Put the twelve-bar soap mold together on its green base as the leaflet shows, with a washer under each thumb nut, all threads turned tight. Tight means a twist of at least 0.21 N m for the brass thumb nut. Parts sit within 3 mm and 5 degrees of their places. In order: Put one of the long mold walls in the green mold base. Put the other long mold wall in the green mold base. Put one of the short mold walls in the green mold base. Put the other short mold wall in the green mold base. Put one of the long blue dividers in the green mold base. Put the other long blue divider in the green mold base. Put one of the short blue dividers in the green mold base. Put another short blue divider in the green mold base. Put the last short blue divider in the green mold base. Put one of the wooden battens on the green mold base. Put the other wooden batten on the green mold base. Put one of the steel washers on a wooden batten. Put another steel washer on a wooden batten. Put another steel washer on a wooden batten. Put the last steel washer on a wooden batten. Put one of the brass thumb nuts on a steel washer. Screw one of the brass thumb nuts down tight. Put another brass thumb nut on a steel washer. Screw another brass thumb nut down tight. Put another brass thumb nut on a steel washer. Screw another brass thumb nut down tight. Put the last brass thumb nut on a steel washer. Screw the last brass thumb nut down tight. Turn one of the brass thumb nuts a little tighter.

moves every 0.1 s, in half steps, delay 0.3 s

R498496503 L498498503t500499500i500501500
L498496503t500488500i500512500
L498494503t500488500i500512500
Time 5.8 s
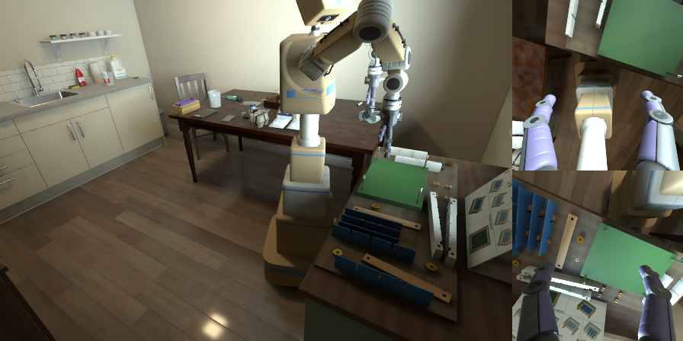C529 R613612487500600500522500598126t500426646i500574647e578505466 L627599569500600500478500402126t500575646i500426647e637516621

Lt500490500i500511500
Lt500493500i500511500
Lt500494500i500511500
Lt500495500i500511500
Lt500494500i500511500
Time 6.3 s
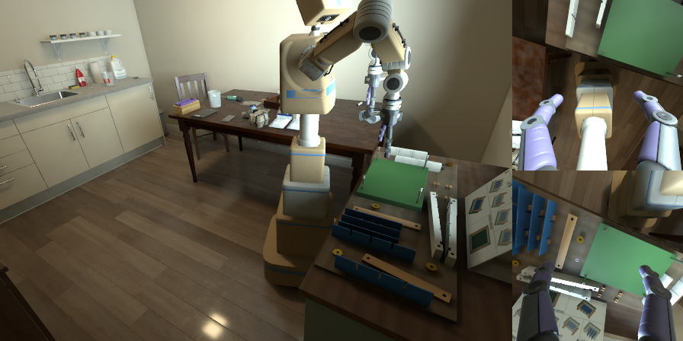C529 R613612487500600500522500598126t500426646i500574647e578505466 L627598569500600500478500402105t500561646i500440647e637516621

Lt500493500i500511500
Lt500492500i500511500
L495496507t500492500i500511500
Lt500492500i500512500
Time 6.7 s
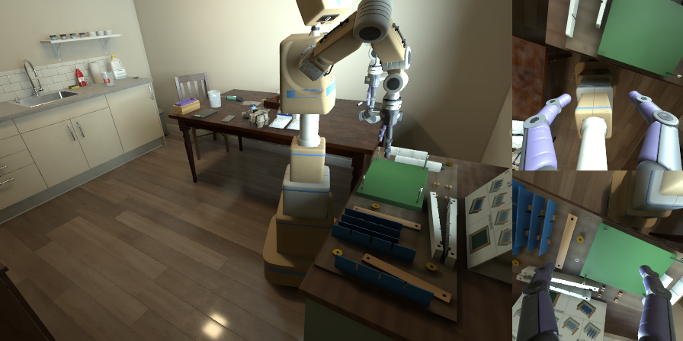C529 R613612487500600500522500598126t500426646i500574647e578505466 L628598569500600500478500402083t500553647i500454647e637516621

Lt500492500i500512500
Lt500493500i500512500
Lt500489500i500506500
R499498502 Lt500488500i500504500
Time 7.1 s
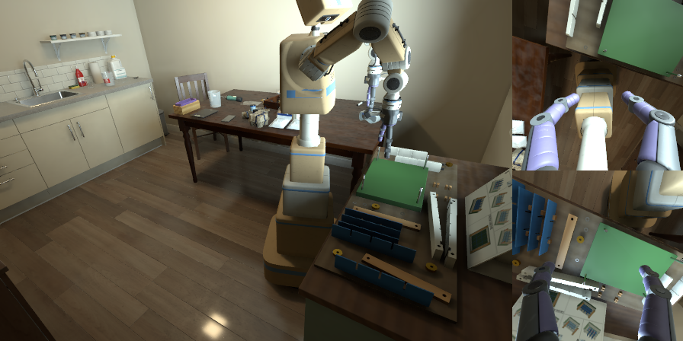C529 R613612487500600500522500598126t500426646i500574647e578505466 L627598570500600500479500402059t500543647i500467647e637515621

R499506502e503508502 L498504503t500487499e499510497
R498520503e505520503 L498518503t500494498i500512497e501524498
R498534503e505532503 L498536503t500496500i500501500e501540498
R498546503e508542503 L498548503i500498500e502550497
